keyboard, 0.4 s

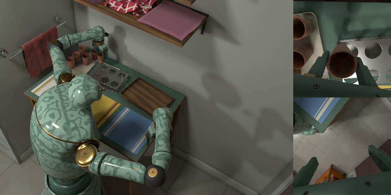R 157 1239 800, 0 100 0, 92 0 38, 110. L -216 1322 1536, 5 100 6, 72 1 -70, 55. Base. Camera 1455, 6 75 66, 100 -8 0

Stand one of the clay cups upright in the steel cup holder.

L> d75 s48 q9 x10
